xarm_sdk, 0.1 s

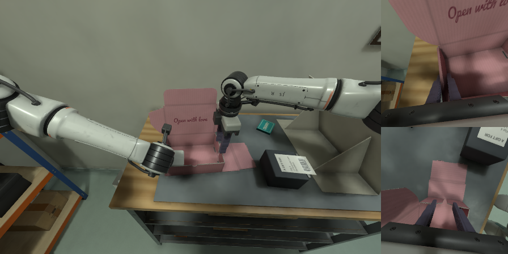R 524 -124 91, 2 0 -100, -100 -7 -2, 51. L 487 102 44, 57 11 -82, 7 -99 -9, 17. Base. Head 0 42. Camera 151 0 521, 74 0 -67, 0 -100 0
right.set_servo_cartesian([523.6, -123.9, 91.1, -178.9, 0.0, -86.0])
right.set_gripper_position(340)
left.set_servo_cartesian([487.5, 101.7, 44.3, -174.0, -34.9, 0.5])
left.set_gripper_position(114)
base.move(0.0, 0.0, 0.0)
head.move(0.0, 42.1)

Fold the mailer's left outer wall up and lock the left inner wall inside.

right.set_servo_cartesian([521.7, -124.8, 74.2, -179.9, -0.1, -86.0])
right.set_gripper_position(254)
left.set_servo_cartesian([489.4, 101.7, 43.6, -173.8, -34.8, 0.4])
left.set_gripper_position(110)
base.move(0.0, 0.1, 0.0)
